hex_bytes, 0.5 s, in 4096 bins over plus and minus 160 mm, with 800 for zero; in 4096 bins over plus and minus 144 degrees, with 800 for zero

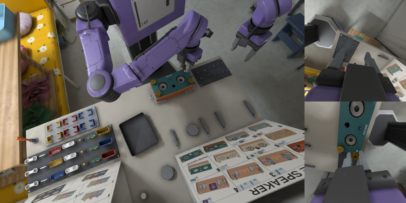R 85 567 381, 0 100 0, -70 0 72, 24. L 313 543 415, 0 100 0, 58 0 -81, 63. Base. Camera 685, -10 93 36, 99 11 0

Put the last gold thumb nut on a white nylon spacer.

7E880B896800800800FF8800800800800800800548800800800
